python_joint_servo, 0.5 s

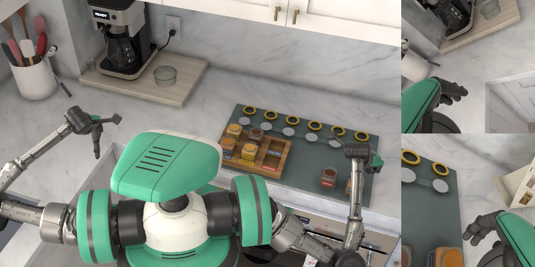R joints -35 46 77 123 49 -96 33, 253 -618 105, 0 0 -100, 56 -83 0, 56, tips 15 11 124, 24 82 126, 6 82 125, -10 40 66, -21 39 60. L joints 111 78 -71 135 85 -92 57, 392 228 222, 0 0 -100, -100 0 0, 96, tips 15 12 123, 21 -106 124, 4 -106 125, -13 -107 122, -28 -104 102. Torso joints 252. Base. Camera -659 -8 1258, 71 -7 -70, -11 -99 -2
right.servo_j([-0.616, 0.794, 1.345, 2.139, 0.853, -1.681, 0.581])
right.gripper.move(0.056)
right.move_thumb(0.015, 0.011, 0.124)
right.move_index(0.024, 0.082, 0.126)
right.move_middle(0.006, 0.082, 0.125)
right.move_ring(-0.010, 0.040, 0.066)
right.move_little(-0.021, 0.039, 0.060)
left.servo_j([1.945, 1.355, -1.231, 2.358, 1.486, -1.600, 0.989])
left.gripper.move(0.096)
left.move_thumb(0.015, 0.012, 0.123)
left.move_index(0.021, -0.106, 0.124)
left.move_middle(0.004, -0.106, 0.125)
left.move_ring(-0.013, -0.107, 0.122)
left.move_little(-0.028, -0.104, 0.102)
torso.move(0.252)
base.move(0.000, 0.000, 0.000)

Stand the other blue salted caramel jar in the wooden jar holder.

right.servo_j([-0.620, 0.771, 1.311, 2.145, 0.829, -1.647, 0.587])
right.gripper.move(0.054)
right.move_thumb(0.015, 0.013, 0.124)
right.move_index(0.024, 0.081, 0.126)
right.move_middle(0.006, 0.080, 0.125)
right.move_ring(-0.010, 0.040, 0.065)
right.move_little(-0.021, 0.039, 0.059)
